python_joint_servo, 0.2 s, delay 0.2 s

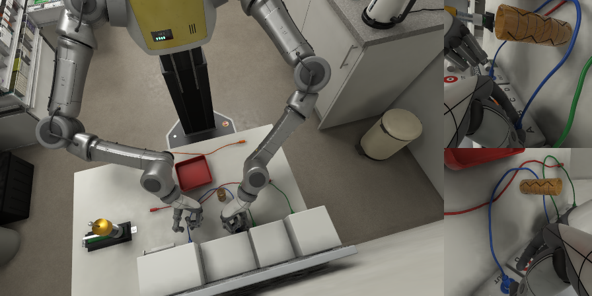R joints 48 40 -68 98 29 -51 -36, 722 -126 963, 72 -30 -63, 1 91 -42, 9, tips 17 33 122, 18 69 123, 7 47 80, -11 44 71. L joints 65 34 -98 76 20 -14 4, 765 46 923, 69 9 -72, 2 99 14, 0, tips 18 -39 122, 19 -62 123, 7 -48 67, -11 -47 60. Torso joints 874. Base. Camera 870 1 1811, -44 7 -90, 25 97 -5
right.servo_j([0.841, 0.693, -1.185, 1.705, 0.504, -0.891, -0.632])
right.gripper.move(0.009)
right.move_thumb(0.017, 0.033, 0.122)
right.move_index(0.018, 0.069, 0.123)
right.move_middle(0.007, 0.047, 0.080)
right.move_ring(-0.011, 0.044, 0.071)
left.servo_j([1.140, 0.598, -1.705, 1.332, 0.348, -0.247, 0.065])
left.gripper.move(0.000)
left.move_thumb(0.018, -0.039, 0.122)
left.move_index(0.019, -0.062, 0.123)
left.move_middle(0.007, -0.048, 0.067)
left.move_ring(-0.011, -0.047, 0.060)
torso.move(0.874)
base.move(0.000, 0.000, 0.000)

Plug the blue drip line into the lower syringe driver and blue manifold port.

right.servo_j([0.842, 0.693, -1.185, 1.704, 0.505, -0.891, -0.633])
right.move_index(0.018, 0.068, 0.123)
right.move_middle(0.007, 0.047, 0.079)
right.move_ring(-0.011, 0.044, 0.070)
left.servo_j([1.145, 0.592, -1.711, 1.318, 0.357, -0.238, 0.063])
left.gripper.move(0.001)
left.move_thumb(0.018, -0.037, 0.122)
left.move_index(0.019, -0.063, 0.123)
